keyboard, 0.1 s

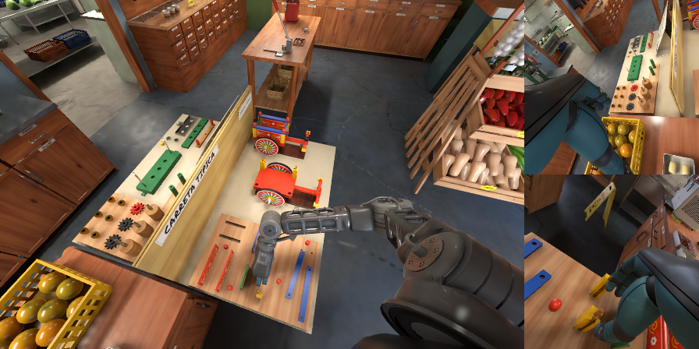R 12 812 132, 0 100 -1, -30 -1 -95, 48, tips 15 15 125, 24 78 125, 6 78 125, -10 40 66. L -463 263 -193, 0 100 0, 33 0 -94, 96, tips 15 12 123, 21 -106 124, 4 -106 125, -13 -107 122. Base. Head -48 55. Camera 1804, 0 81 58, 100 0 0

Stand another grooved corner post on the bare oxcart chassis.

R> d1 f8 w1 x9 thumb 0 2 0 index 0 -2 0 middle 0 -2 0
